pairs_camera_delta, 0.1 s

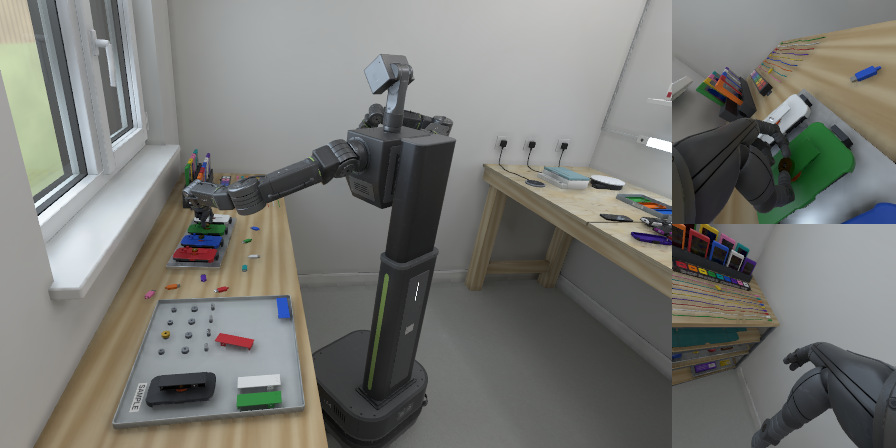R 90 -355 1858, -8 90 42, -66 -36 66, 81, tips 13 -11 103, 20 90 104, 5 89 105, -8 34 55, -18 33 50. L -500 7 1525, -9 90 42, 14 43 -89, 6, tips 9 -25 91, 22 -50 92, 6 -38 60, -8 -34 55, -18 -33 49. Base. Camera 1525, 8 -91 -42

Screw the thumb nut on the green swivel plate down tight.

R: position x=+0 y=+0 z=+0 grip=-1 thumb thumb_x=+0 thumb_y=+0 thumb_z=+0 middle middle_x=+0 middle_y=+0 middle_z=+0 ring ring_x=+0 ring_y=+0 ring_z=-1 little little_x=+0 little_y=+0 little_z=-1 | L: position x=-1 y=+1 z=+1 grip=-6 thumb thumb_x=-2 thumb_y=-4 thumb_z=-1 index index_x=+1 index_y=+2 index_z=-1 middle middle_x=+0 middle_y=+0 middle_z=+0 ring ring_x=+0 ring_y=+0 ring_z=+0 little little_x=+0 little_y=+0 little_z=+0 | base forward=+0 left=+0 turn_left=+0.0
